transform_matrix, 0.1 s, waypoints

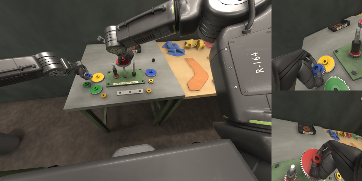R 578 1 137, 20 22 -96, 74 -67 0, 12, tips 15 22 92, 14 55 93, 5 38 53, -9 36 47, -19 35 43. L 540 211 81, 5 -29 -96, -98 -17 0, 12, tips 15 -22 91, 14 -55 92, 6 -38 53, -9 -36 47, -18 -35 43. Base. Camera 128 -9 453, 59 -8 -80, -14 -99 0
right matrix: 0.641 0.741 0.198 0.578 0.708 -0.671 0.219 0.001 0.296 0.000 -0.955 0.137; gripper: 0.012; thumb: 0.015 0.022 0.092; index: 0.014 0.055 0.093; middle: 0.005 0.038 0.053; ring: -0.009 0.036 0.047; little: -0.019 0.035 0.043
left matrix: 0.166 -0.985 0.050 0.540 -0.942 -0.174 -0.287 0.211 0.292 0.001 -0.957 0.081; gripper: 0.012; thumb: 0.015 -0.022 0.091; index: 0.014 -0.055 0.092; middle: 0.006 -0.038 0.053; ring: -0.009 -0.036 0.047; little: -0.018 -0.035 0.043
base: 0.000 0.000 0.000

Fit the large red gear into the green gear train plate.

right matrix: 0.630 0.752 0.195 0.577 0.718 -0.659 0.224 0.001 0.297 -0.001 -0.955 0.114; gripper: 0.000; thumb: 0.017 0.042 0.079; index: 0.019 0.034 0.079; middle: 0.005 0.037 0.054; little: -0.018 0.035 0.043
left matrix: 0.166 -0.985 0.050 0.539 -0.942 -0.174 -0.287 0.211 0.292 0.000 -0.956 0.082; gripper: 0.000; thumb: 0.016 -0.034 0.086; index: 0.017 -0.042 0.085
